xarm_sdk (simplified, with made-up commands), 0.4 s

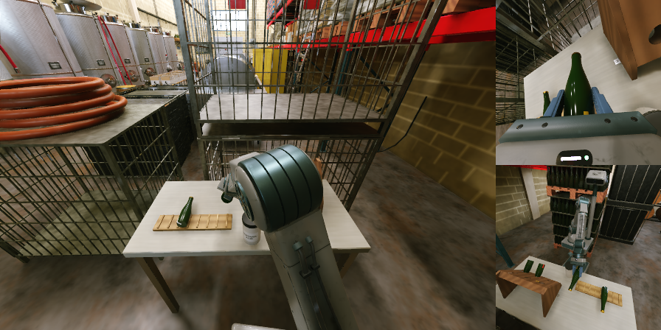R 593 301 990, 63 26 -73, -12 -90 -42, 50. Base. Camera 12 159 1523, 83 8 -55, 10 -100 0
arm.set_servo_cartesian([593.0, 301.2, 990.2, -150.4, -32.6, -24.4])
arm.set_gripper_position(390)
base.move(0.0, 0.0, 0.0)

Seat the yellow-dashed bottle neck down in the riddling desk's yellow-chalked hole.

arm.set_servo_cartesian([602.7, 224.3, 1039.1, -142.4, -17.2, -33.1])
arm.set_gripper_position(274)
